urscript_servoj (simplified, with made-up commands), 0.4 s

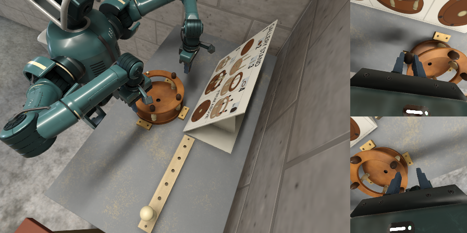R joints 124 39 -100 118 -62 88 -89, 350 -120 198, -1 0 -100, -25 -97 0, 40. L joints 114 43 -101 107 -71 91 -118, 427 169 164, -1 0 -100, 0 -100 0, 23. Torso joints 421. Base. Camera 637 -426 820, -20 45 -87, 90 44 2
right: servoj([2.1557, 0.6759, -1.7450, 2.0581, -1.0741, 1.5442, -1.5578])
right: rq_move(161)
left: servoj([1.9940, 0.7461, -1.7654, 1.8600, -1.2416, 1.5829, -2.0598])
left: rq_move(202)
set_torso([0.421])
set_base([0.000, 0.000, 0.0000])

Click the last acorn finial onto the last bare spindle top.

right: servoj([2.1570, 0.6759, -1.7434, 2.0563, -1.0714, 1.5462, -1.5587])
left: servoj([2.0565, 0.6217, -1.6884, 1.9795, -1.1366, 1.5755, -1.8096])
left: rq_move(255)
set_torso([0.420])
